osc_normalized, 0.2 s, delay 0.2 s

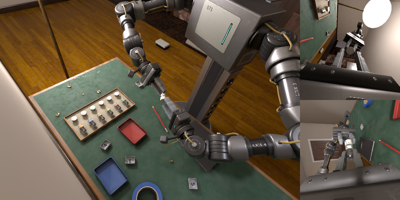R 478 116 992, -6 97 -22, 28 -20 -94, 21. L 499 181 989, -9 -100 0, 0 0 100, 35. Camera 828 491 1521, -40 -51 -76, -85 51 10

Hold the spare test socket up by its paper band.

[0.000, 0.000, 0.000, 0.000, 0.000, 0.000, 0.77, 0.001, -0.005, -0.001, 0.000, 0.000, 0.000, 0.35]
